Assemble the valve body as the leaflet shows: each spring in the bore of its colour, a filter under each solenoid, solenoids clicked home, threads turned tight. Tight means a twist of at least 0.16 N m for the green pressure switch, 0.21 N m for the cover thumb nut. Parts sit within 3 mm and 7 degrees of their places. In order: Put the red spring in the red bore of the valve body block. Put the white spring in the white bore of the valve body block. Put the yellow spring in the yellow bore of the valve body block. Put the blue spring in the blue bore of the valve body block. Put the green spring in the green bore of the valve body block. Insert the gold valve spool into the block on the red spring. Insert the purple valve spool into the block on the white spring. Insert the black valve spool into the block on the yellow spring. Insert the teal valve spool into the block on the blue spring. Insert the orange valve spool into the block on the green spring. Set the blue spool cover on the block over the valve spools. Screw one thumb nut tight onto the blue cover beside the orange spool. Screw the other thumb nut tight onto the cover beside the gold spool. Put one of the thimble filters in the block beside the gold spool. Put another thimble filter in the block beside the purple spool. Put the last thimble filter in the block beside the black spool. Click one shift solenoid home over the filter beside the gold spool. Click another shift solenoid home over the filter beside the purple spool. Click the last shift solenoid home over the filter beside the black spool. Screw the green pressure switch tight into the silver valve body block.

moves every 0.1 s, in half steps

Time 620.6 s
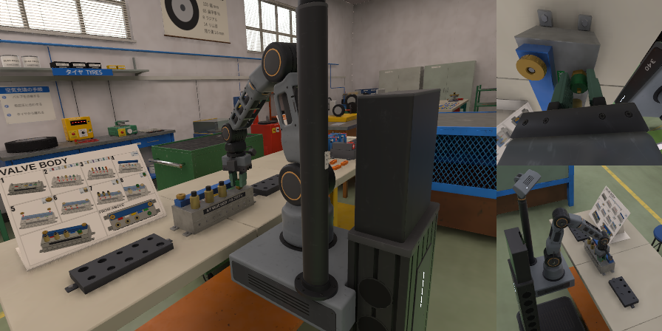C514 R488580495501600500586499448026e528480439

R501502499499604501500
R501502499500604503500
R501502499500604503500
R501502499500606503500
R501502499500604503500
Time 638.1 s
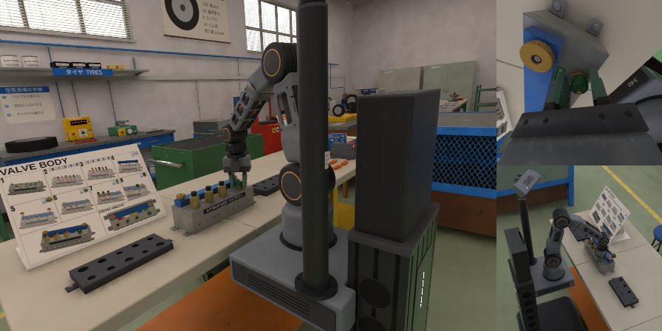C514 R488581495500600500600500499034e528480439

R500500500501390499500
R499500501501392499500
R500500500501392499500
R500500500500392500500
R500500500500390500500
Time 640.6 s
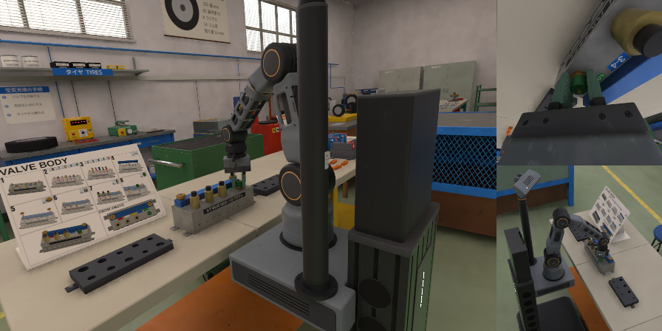C514 R488581495500600500400500503025e528480440

R500500500500616503500
R500500500500616503500
R500500500500616503500
R500500500500616503500
R500500500500616503500
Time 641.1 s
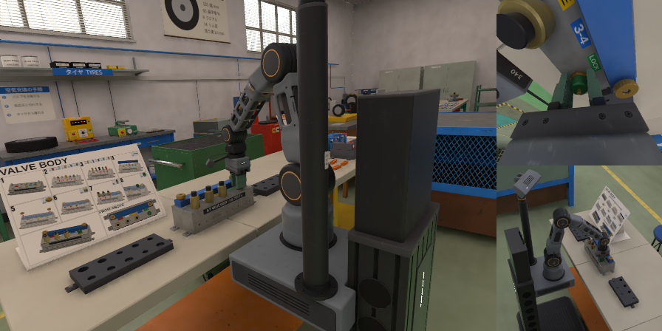C514 R488581495501600500458501591025e528480440

R500500500500616503500
R500500500502616504500
R500500500503618503500
R500500500501616501500
R500500500501616501500
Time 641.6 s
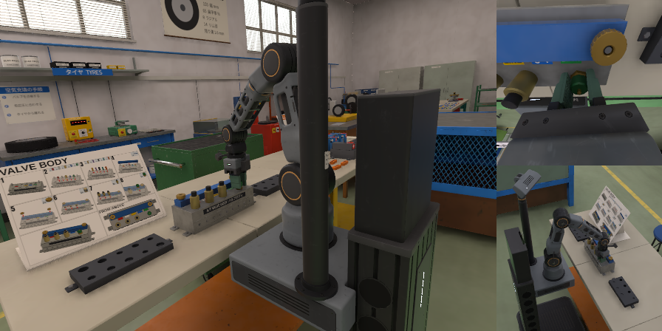C514 R488581495500600500562500578025e528480440

R500500500501616501500
R500500500501616501500
R500500500501616501500
R500500500501616501500
R500500500501616501500
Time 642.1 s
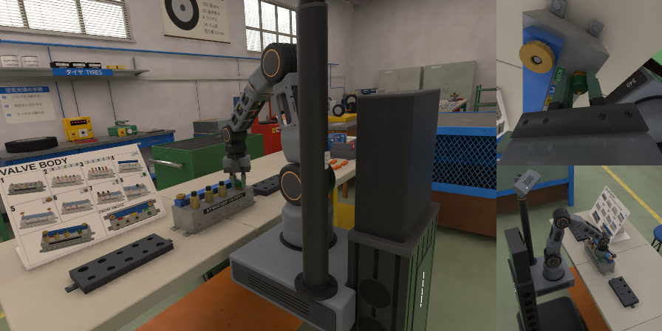C514 R488581495501600500598499479025e528480440

R500500500501616501500
R500498500501616501500
R500498500501614501500
R500498500501604501500
R500498500501578501500
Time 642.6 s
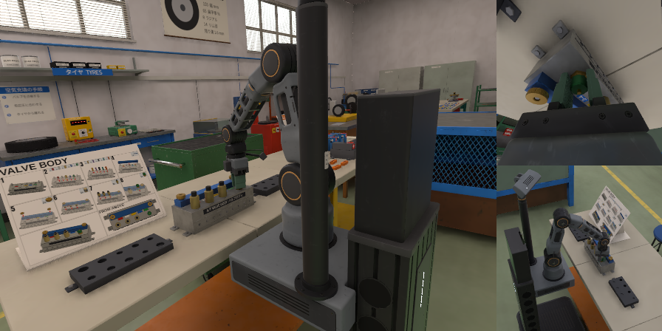C514 R488582495501600499529499404025e528480440

R500498500501556501500
R500498500501548501500
R500498500501546501500
R500498500501546501500
R500498500501540501500
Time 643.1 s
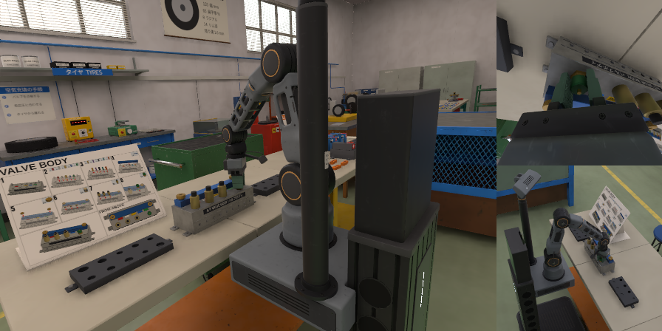C514 R488582495500600499482499402025e528480440

R500498500501522501500
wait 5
R500496500
hold
hold
R500496500500502500510
R500496500500502500509
hold
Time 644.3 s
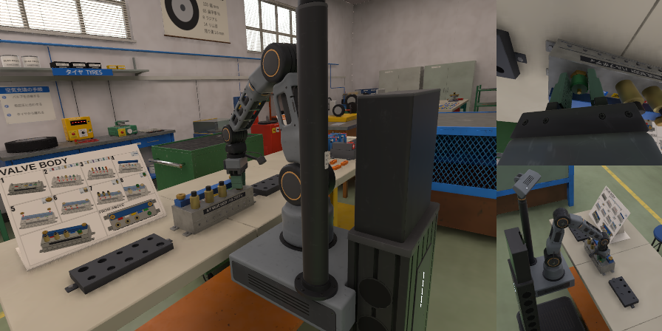C514 R488581495500600499473499404033e528480440

hold
R500496500
R500486500
R501474499
R501464499
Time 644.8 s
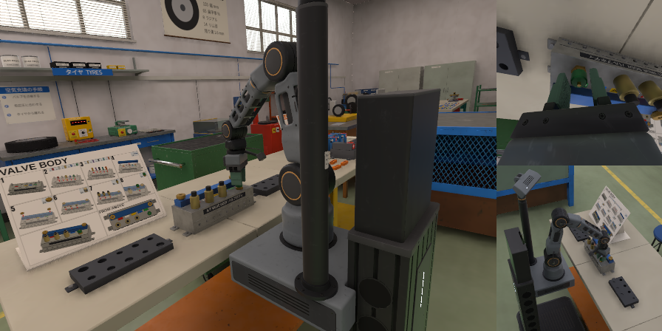C514 R488577495500600499472500404034e529480438

R504454496
R509442487
R520430475
R528422463
R533422457500500500500
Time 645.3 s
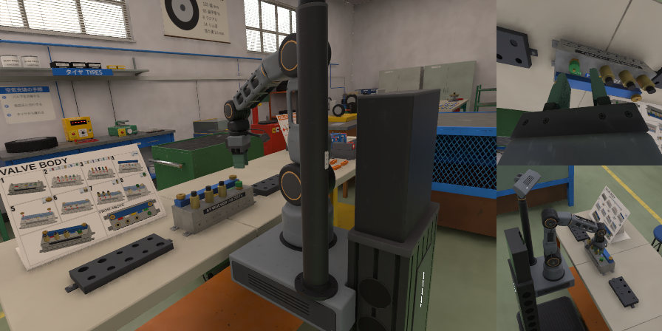C514 R493559488500600500472500404034e538479426

R533428457
R529444464
R521466473
R512486484
R505496494
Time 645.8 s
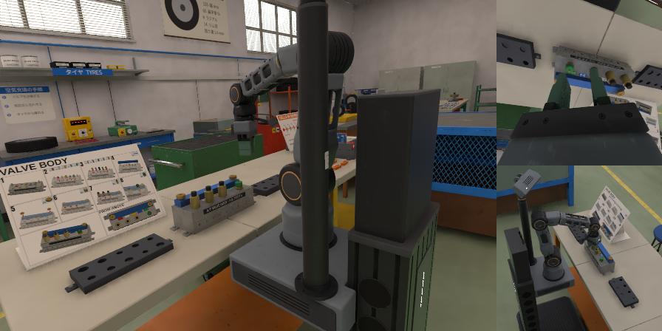C514 R499548481500600500472500404034e547480413

R501500499
hold
hold
hold
hold
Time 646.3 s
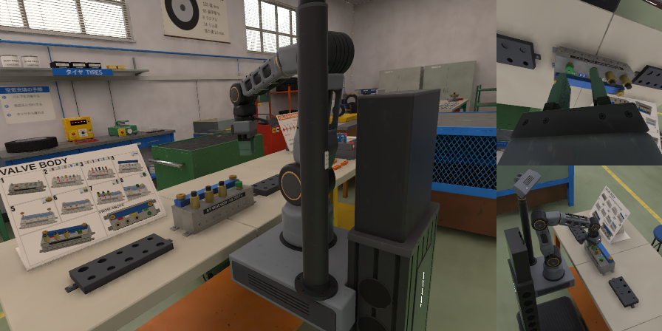C514 R499548481500600500472500404034e547480413

hold
hold
hold
hold
hold
hold
hold
hold
hold
hold
hold
hold
hold
R500502500
done
